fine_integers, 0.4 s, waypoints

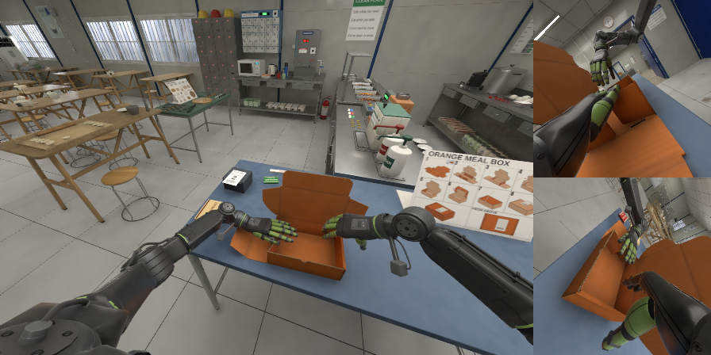R 498 -119 108, 29 -3 -96, 10 99 0, 96, tips 15 -12 123, 21 105 125, 4 106 125, -13 107 121, -28 105 102. L 476 110 7, -7 -58 -81, -5 82 -58, 26, tips 50 -106 75, 27 -140 101, 4 -153 102, -17 -145 98, -40 -123 85. Base. Camera 104 25 626, 76 23 -61, 29 -96 0
49809,-11869,10774,1434,28442,-227,9600,1530,-1199,12299,2109,10469,12458,359,10578,12511,-1265,10671,12121,-2819,10451,10214,47629,11033,681,397,-29147,9275,2637,4997,-10555,7507,2656,-14049,10075,400,-15335,10210,-1738,-14466,9763,-3999,-12341,8477,0,0,0

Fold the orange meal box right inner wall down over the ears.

48886,-5357,10774,-296,30750,49,9514,1520,-1151,12348,2105,10563,12449,365,10548,12531,-1251,10637,12119,-2811,10481,10222,48297,12280,3681,504,-29059,9055,2798,5558,-10320,7483,2700,-14332,9708,404,-15349,10194,-1728,-14423,9819,-4022,-12202,8602,18,7,2
